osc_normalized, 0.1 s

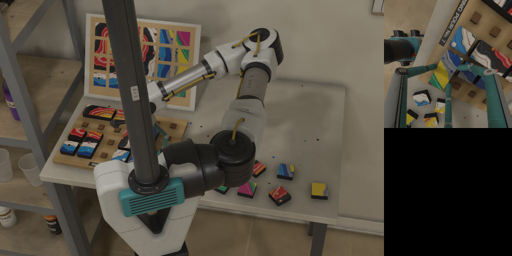R 423 -48 40, 0 0 -100, 85 -52 0, 58, tips 0 -39 199, 29 17 199, -29 18 199. Base. Camera -806 60 1356, 70 -15 -70, -26 -96 -6

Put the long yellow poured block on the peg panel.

[0.000, 0.000, 0.000, 0.000, 0.000, 0.000, 0.51, 0.000, 0.000, 0.000, 0.000, 0.000, 0.000, 0.000, 0.000, 0.000, 0.000, 0.000, 0.000]
